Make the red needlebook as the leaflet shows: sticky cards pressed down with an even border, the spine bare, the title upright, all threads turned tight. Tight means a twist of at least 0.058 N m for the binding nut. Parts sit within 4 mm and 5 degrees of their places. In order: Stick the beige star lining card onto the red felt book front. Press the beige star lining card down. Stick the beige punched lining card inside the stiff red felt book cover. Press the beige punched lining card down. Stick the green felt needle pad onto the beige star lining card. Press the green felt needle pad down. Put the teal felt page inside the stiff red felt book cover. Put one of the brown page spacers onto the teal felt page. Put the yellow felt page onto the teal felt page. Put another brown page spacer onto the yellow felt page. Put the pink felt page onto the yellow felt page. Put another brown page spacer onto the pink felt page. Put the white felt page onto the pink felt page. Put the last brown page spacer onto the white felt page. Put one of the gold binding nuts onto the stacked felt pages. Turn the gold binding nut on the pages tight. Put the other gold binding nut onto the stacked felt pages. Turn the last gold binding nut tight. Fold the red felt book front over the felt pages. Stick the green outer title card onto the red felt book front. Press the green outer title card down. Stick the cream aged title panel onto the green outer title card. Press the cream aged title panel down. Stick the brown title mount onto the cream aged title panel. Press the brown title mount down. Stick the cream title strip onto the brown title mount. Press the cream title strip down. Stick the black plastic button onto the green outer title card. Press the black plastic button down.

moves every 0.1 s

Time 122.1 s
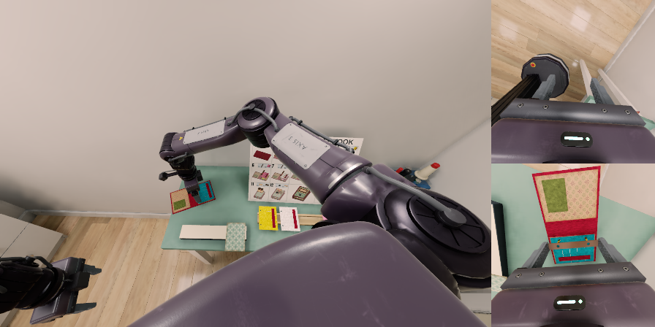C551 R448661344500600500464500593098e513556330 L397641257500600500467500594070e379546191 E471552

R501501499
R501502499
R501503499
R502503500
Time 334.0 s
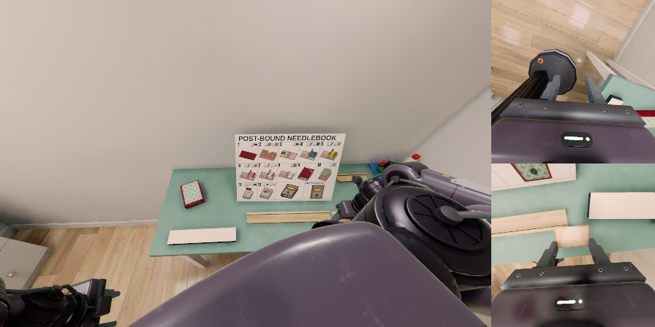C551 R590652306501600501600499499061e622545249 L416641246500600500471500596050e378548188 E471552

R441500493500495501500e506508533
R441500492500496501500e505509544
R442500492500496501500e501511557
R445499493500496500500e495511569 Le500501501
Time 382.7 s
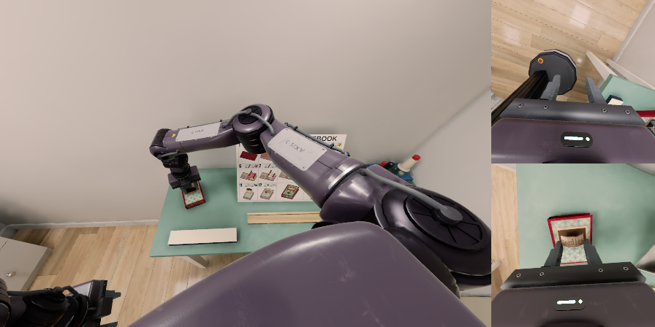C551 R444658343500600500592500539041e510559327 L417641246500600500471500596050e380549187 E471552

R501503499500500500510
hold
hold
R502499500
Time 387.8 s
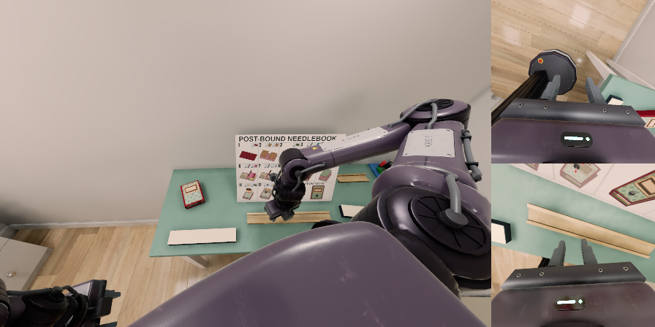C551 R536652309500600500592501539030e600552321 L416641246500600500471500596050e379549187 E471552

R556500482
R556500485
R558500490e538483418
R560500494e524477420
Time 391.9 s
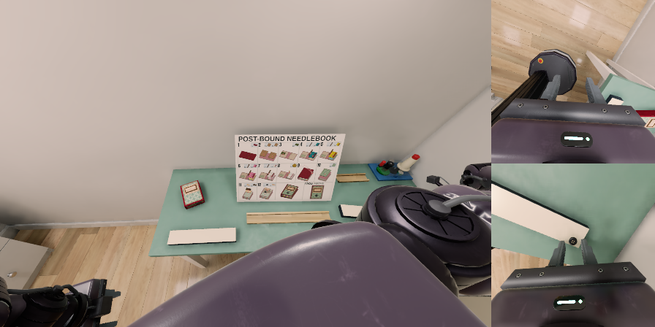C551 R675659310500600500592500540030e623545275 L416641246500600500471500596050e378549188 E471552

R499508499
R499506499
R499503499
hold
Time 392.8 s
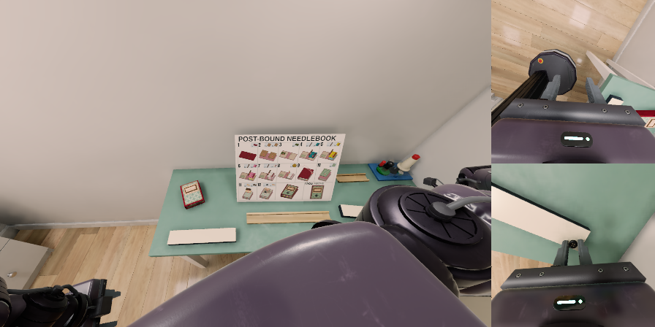C551 R675662311500600500592500540017e623546276 L415641246500600500471500596050e378549188 E471552

hold
hold
R500499499500500500494
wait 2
R499486498
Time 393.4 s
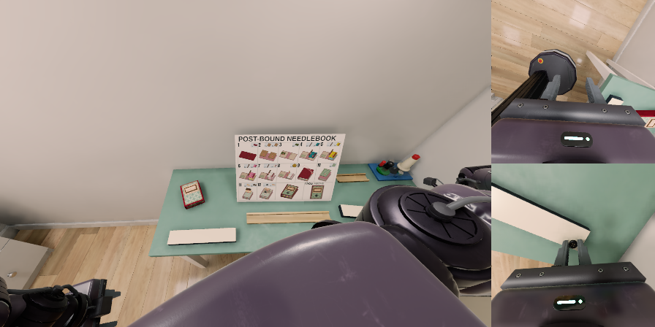C551 R675662311500600500592500540016e623546276 L415641246500600500471500596050e378549188 E471552

R495475499
R476477500500498500500e501482478
R456485503500497500500
R444491505500497500500
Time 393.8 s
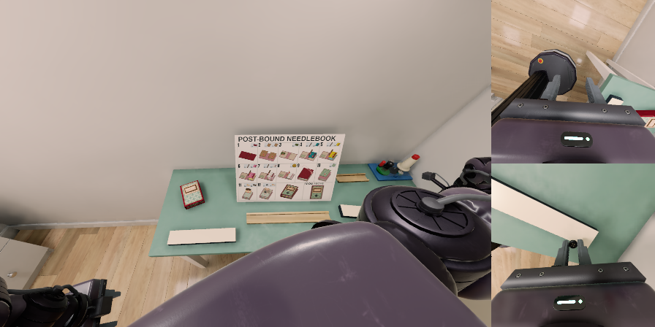C551 R665653312501600500591500542016e623539267 L415641246500600500471500596050e378549188 E471552

R440497506500496501500
R438500506500496501500e499497485
R439500506500496501500e499499488
R439499506500496501500e499499495
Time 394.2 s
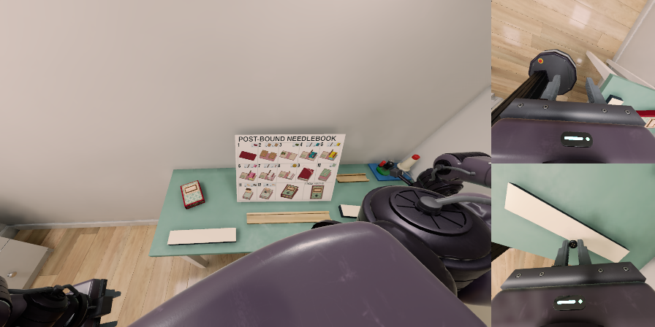C551 R638652315500600500588500548016e622535260 L416641246500600500471500596050e378549188 E471552

R439500504500496500500e500501499
R438500505500496500500e501504505
R438499506500496501500e502506510
R439499506500496501500e502509515
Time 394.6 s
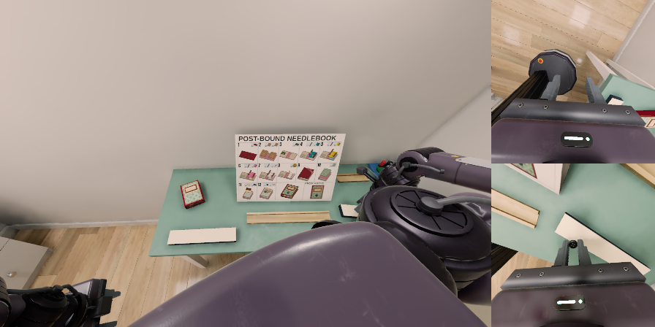C551 R611652318500600500585500553016e623537261 L416641246500600500471500596050e378549188 E471552

R439500505500497500500
R439500505500497500500
R439500505500496501500
R439500505500496501500
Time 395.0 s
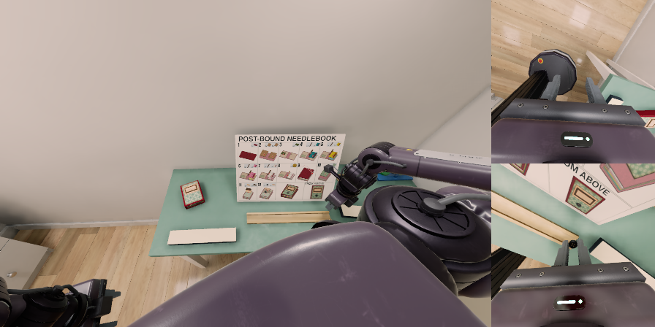C551 R583652321500600500582500558016e623541275 L416641246500600500471500596050e378549188 E471552

R440499505500496500500
R440499506500496500500
R439499506500496501500
R439500505500496501500
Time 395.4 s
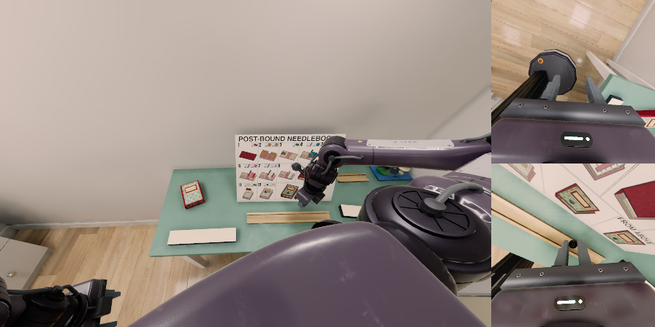C551 R556652324500600500578500563016e616548298 L416641246500600500471500596050e379549188 E471552

R439500505500496500500
R440499505500497500500e454514555
R440499505500497500500
R440499506500496500500
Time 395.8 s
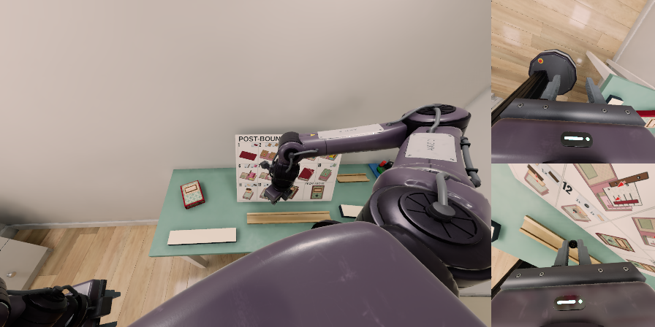C551 R533652327500600500575500566016e597555322 L416641246500600500471500596050e379549187 E471552

R439500505500496500500
R438499505500496500500
R439499504500496501500e436499524
R439499505501496501500e437495518
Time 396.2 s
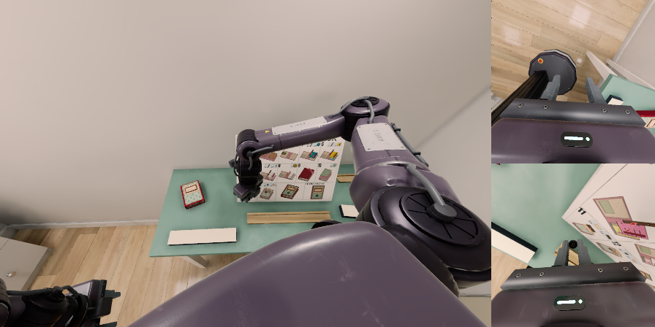C551 R502652330500600499570500571016e570558336 L416641246500600500471500596050e379549187 E471552

R439499506501496501500e439498511
R440499505500496500500e440498505
R440499505500496500500e437495499
R441499505500496501500e439495494
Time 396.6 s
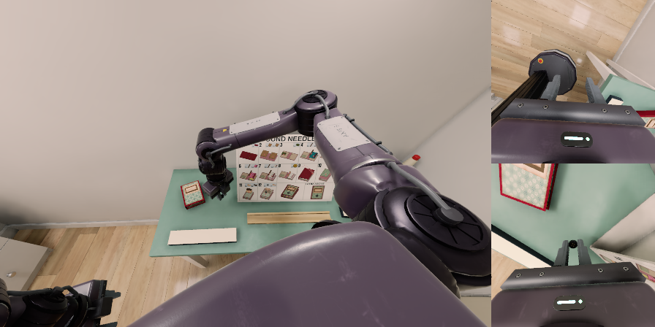C551 R475653333501600499566500575016e543557339 L416641246500600500471500596050e379549187 E471552

R441499506501496501500
R445500505501496501500
R453501504500497501500
R470505503500498501500
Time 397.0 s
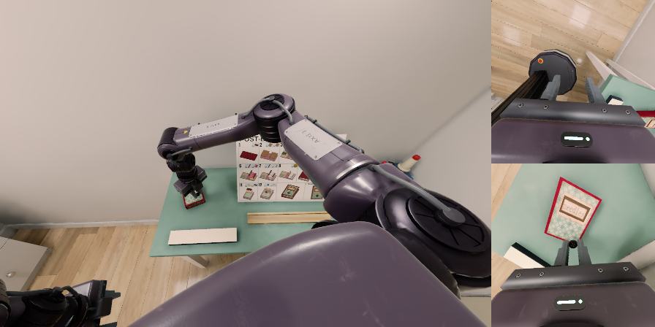C551 R450653336500600499561500579016e519557333 L416641246500600500471500596050e380549187 E471552

R486507502
R496505501
hold
hold
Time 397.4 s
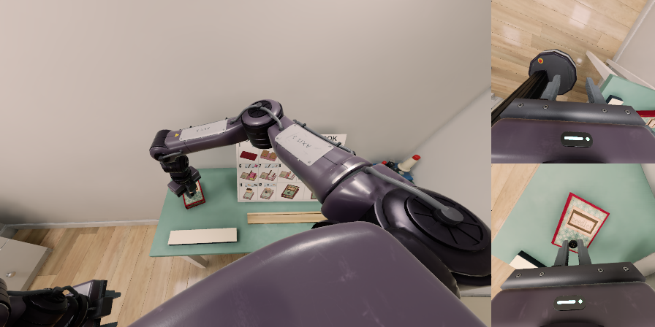C551 R446655337500600500561500579016e515558331 L417641246500600500471500596050e380549187 E471552

hold
R501499499
hold
hold
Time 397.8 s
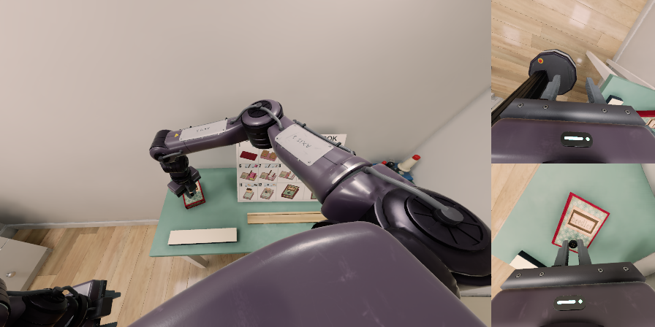C551 R446655337500600500561500579016e515558331 L416641246500600500471500596050e380549187 E471552

hold
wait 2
R503499500
hold
R503499500
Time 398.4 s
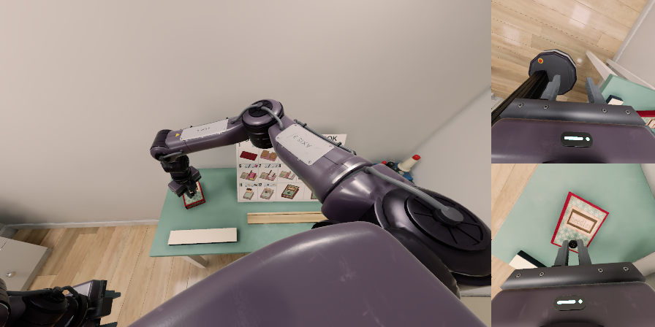C551 R446655337500600500561500579016e515558331 L416641246500600500471500596050e380549187 E471552

hold
hold
R501499499
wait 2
R501505499
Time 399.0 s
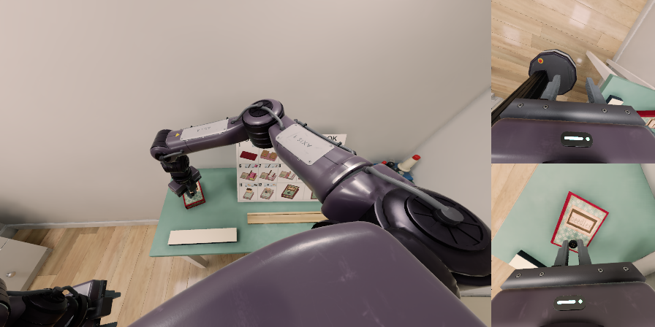C551 R446655337500600500561500579016e515558331 L416641246500600500471500596050e380549187 E471552

R501510498
R501509498
R501505499
R502504499
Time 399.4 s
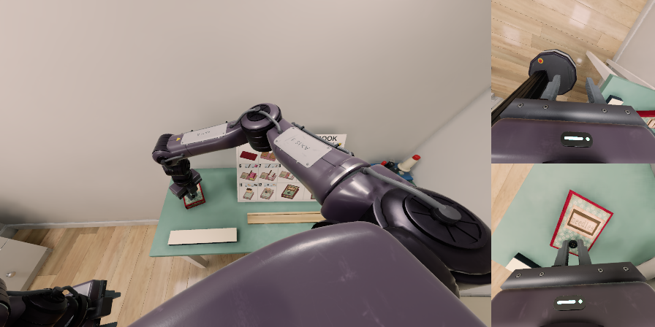C551 R446659336500600500561500579016e514560330 L416641246500600500471500596050e380549187 E471552

R502504499500499500510
R502502500500499500508
hold
hold
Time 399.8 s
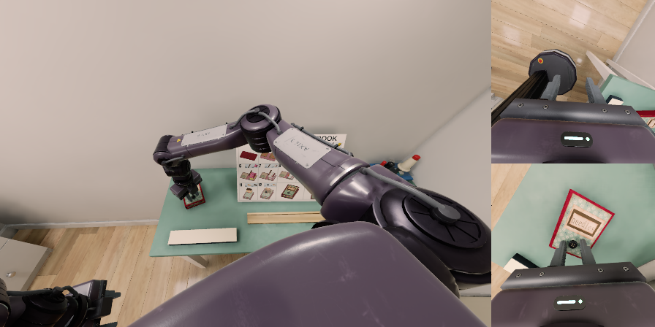C551 R446660336500600500560500580026e514561330 L416641246500600500471500596050e380549187 E471552

hold
hold
hold
hold
R501495499
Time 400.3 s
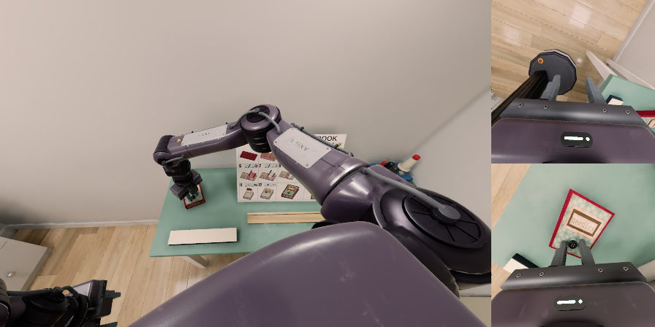C551 R446660336500600500560500580024e514561330 L416641246500600500471500596050e380549187 E471552

R501492499500500500476
R501494500
hold
hold
hold
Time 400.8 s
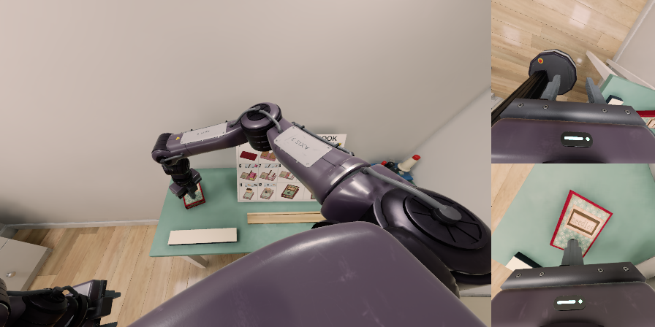C551 R446658336500600500560500580000e514560330 L416641246500600500471500596050e380549187 E471552

R501501499
R501503499
R502503499
R502503500
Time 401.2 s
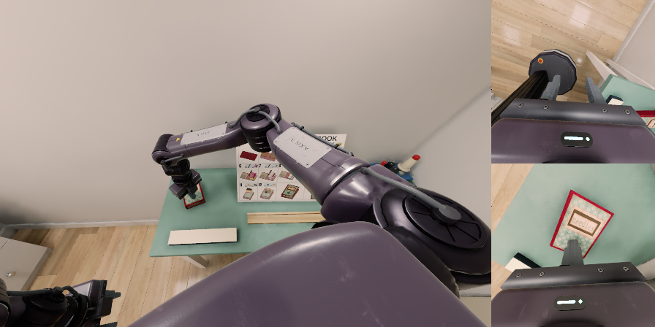C551 R446659336500600500560500580000e514560330 L416641246500600500471500596050e380549187 E471552

hold
hold
hold
R502500499
R502496499
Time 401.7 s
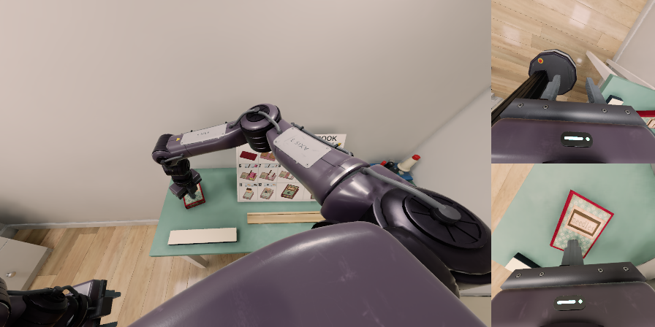C551 R446659337500600500560500580000e514560330 L416641246500600500471500596050e380549187 E471552

R504486499
R509475498501500500540
R525472493501500500540e523475513
R541474488500500500540e535469517 Le499499502
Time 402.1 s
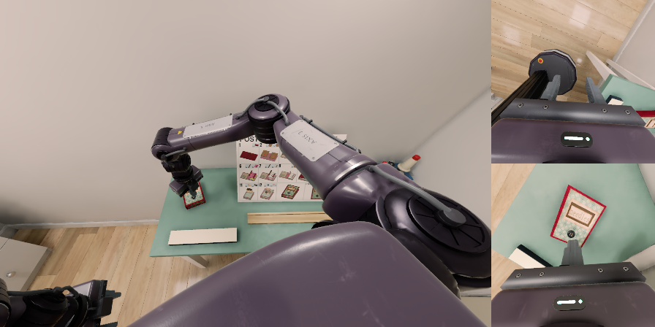C551 R451651335500600501560500580000e521554334 L417642246500600500471500596050e380549187 E471552

R546478486499501500540e538472516
R543482487499501500540
R531485491500500500535
R520491494
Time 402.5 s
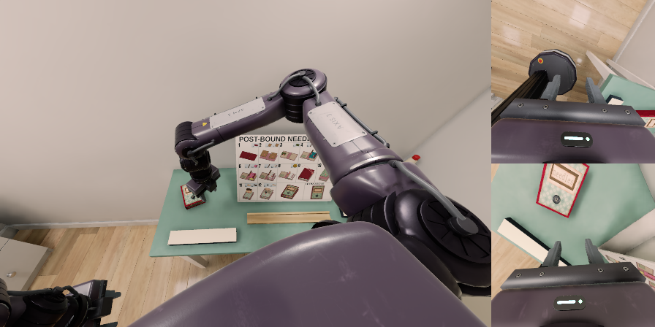C551 R468642330499600500561500580054e536545339 L416641246500600500471500596050e379549187 E471552

R510496497
hold
hold
hold
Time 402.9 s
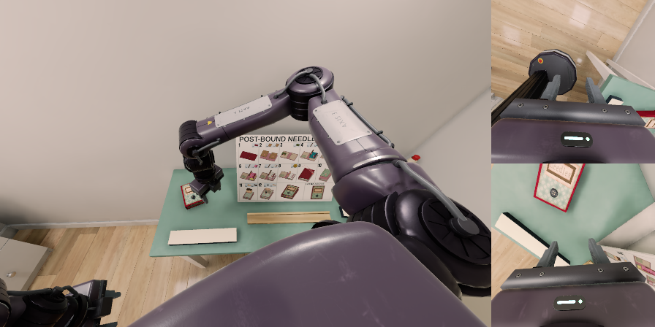C551 R471641329500600500561500580060e538544339 L416641246500600500471500596050e380549187 E471552

hold
hold
hold
hold
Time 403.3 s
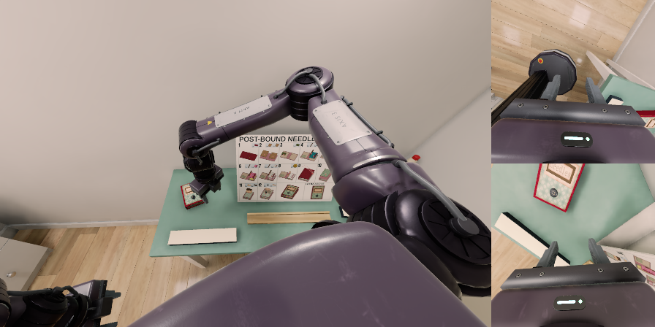C551 R471641329500600500561500580060e538544339 L416641246500600500471500596050e379549187 E471552

hold
hold
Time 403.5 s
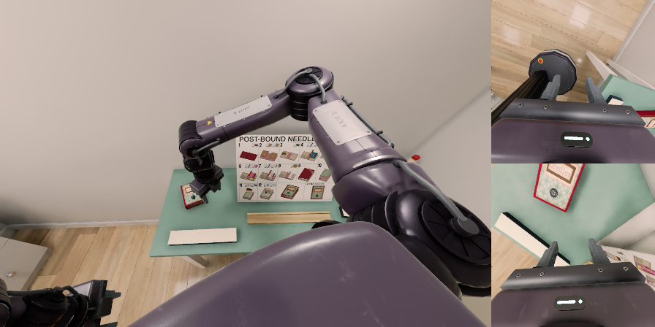C551 R471641329500600500561500580060e538544339 L416641246500600500471500596050e380549187 E471552

hold
hold
R501499499
done
